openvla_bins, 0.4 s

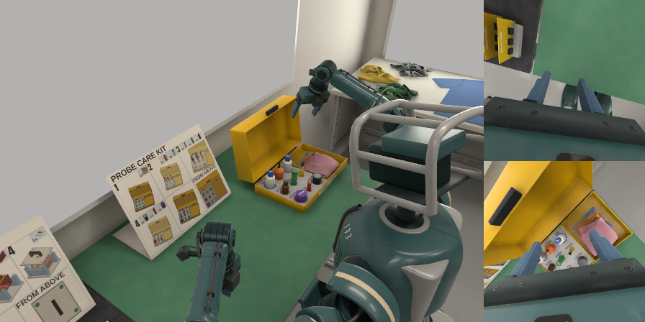R 240 -185 1497, -24 60 76, 92 -12 38, 85. L -52 328 912, -1 83 56, 52 -48 71, 49. Base. Camera 1753, 0 -83 -56

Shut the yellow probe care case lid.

95 110 125 146 91 103 228 128 128 128 128 128 128 113 128 128 128
